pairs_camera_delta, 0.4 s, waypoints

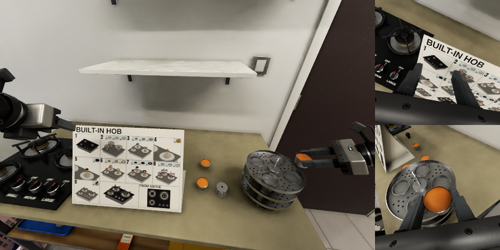R 408 114 478, -71 23 66, 52 -45 72, 46. L -365 8 394, -10 24 97, 99 -7 12, 53. Base. Camera 540, 0 -85 -53

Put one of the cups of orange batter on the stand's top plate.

R: position x=-41 y=+24 z=-23 rotation rx=+0.0 ry=-5.8 rz=-3.3 grip=-10 | L: position x=+0 y=+0 z=+0 rotation rx=+0.0 ry=-0.3 rz=-0.1 | base forward=+0 left=+0 turn_left=+0.0
